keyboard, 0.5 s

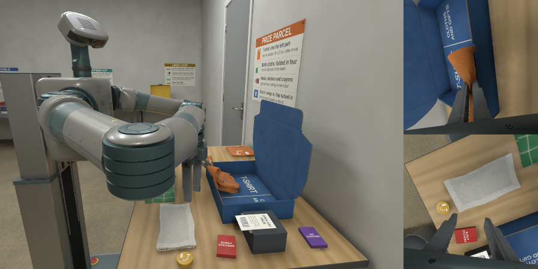R -26 371 650, 0 100 0, 39 0 92, 59. L 36 428 1006, 72 69 9, -69 72 -9, 8. Base. Camera 1302, 0 26 97, 100 -1 0

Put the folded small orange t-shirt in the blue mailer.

L> a4 r1 s1 j2 z40
